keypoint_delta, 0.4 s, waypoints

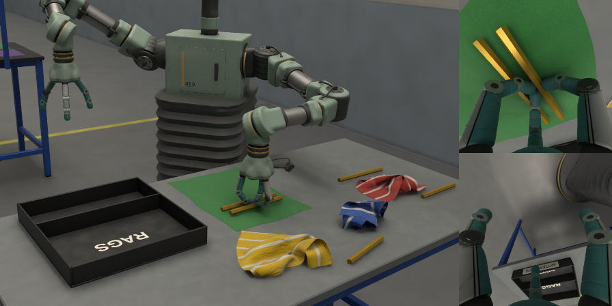R -490 465 1630, 0 100 0, 97 0 -24, 142, tips 0 -82 147, 71 41 147, -71 41 147. L 97 646 1368, 0 100 0, 57 0 -82, 7, tips 0 19 133, 7 -4 132, -6 -4 133. Base. Camera 655, 1 34 94, 100 -4 0

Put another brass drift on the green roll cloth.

R500500500 L501504498496500507505500495t500496498i495503496m505504496 B500500500
